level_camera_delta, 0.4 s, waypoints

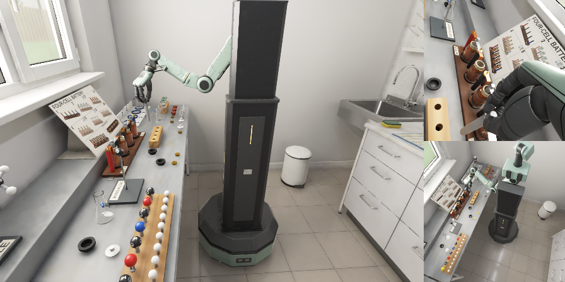R -394 365 1312, 2 100 2, -60 2 -80, 5, tips 20 43 148, 31 66 150, 8 69 150, -14 51 67. Base. Camera 627, 0 44 90, 100 -1 0

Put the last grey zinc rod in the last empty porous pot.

R450468368499494501495t501515495i499494497m500491496r500500500 B500500500
